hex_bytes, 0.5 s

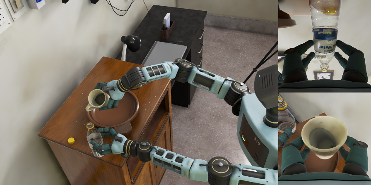R -269 958 918, -78 62 10, -31 -51 80, 68, tips 19 -42 131, 19 43 131, -19 42 131, -19 -42 131. L -290 1062 781, -93 3 37, -37 0 -93, 52, tips 19 34 131, 19 -34 131, -19 -35 131, -19 34 131. Camera 2122, -7 71 70, 99 10 0

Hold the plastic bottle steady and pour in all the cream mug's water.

96B6E480E79C78A7A584B800800800800800800800800800800800800800800800800800800AA4800800800800800800800800800800800800
